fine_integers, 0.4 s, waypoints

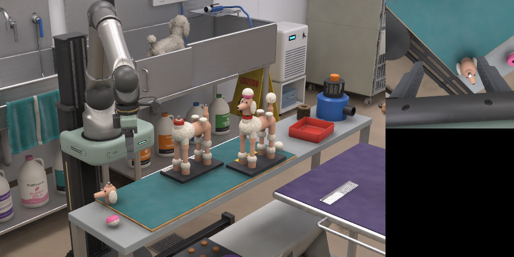R 504 -238 162, 0 0 -100, 80 -59 0, 75. Base. Camera 1759 -1241 867, -65 66 -37, 72 70 -1
50363,-23785,16206,-28011,-14134,-39,7549,0,0,0

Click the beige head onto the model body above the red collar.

49474,-31765,10750,-25744,-17966,-11,8049,4,-5,0
